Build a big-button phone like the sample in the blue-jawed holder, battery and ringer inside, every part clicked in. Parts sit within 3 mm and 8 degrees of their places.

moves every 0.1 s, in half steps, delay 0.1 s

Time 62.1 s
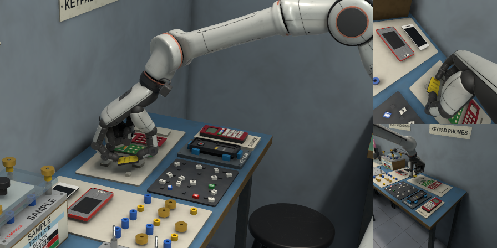C523 R478664592515599499401515504024t524535655i523599657m509561596r486557586l470557577e593563560

R601482551501518504500
R605492553500518503500m500501496r499501496l500501497
R606494554500518503500
R606500554501518502500
R605502553503518503500m500502498r500502498l500501499
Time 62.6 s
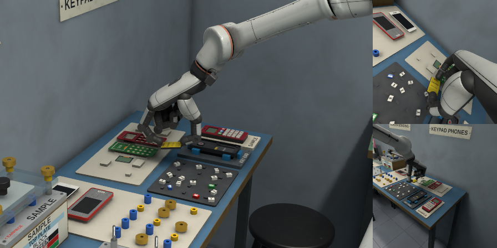C523 R502662605510600497403510520024t524535655i523599657m509562591r486558581l469558573e610554558

R604506551503518503500
R604510551501518502500
R593514545501516502500
R574518535503512500500
R550522526502508499500
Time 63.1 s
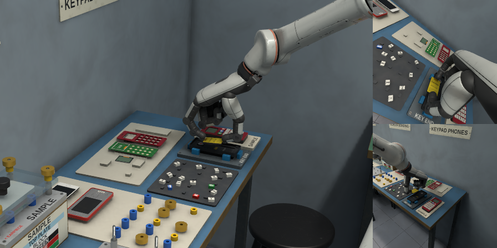C523 R530665619504600497407505537025t524535655i523599657m509564589r486560580l469559573e627548553

R530524517
R515514508
R504504502502500499500
hold
hold
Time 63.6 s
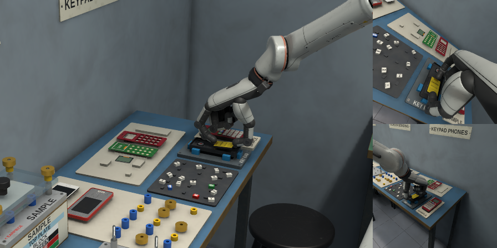C523 R534668621505600498408505538025t524535655i523599657m509564589r486560580l469559573e627549554

hold
hold
hold
R502500499
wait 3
R502500499498500501500
R501504502498500504500
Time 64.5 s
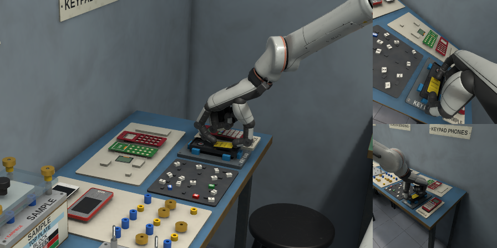C523 R534668621505600498408505538025t524535655i523599657m509564589r486560580l469559573e627549554

R501506502
R503504500
R502502499
R502502499
R502502499
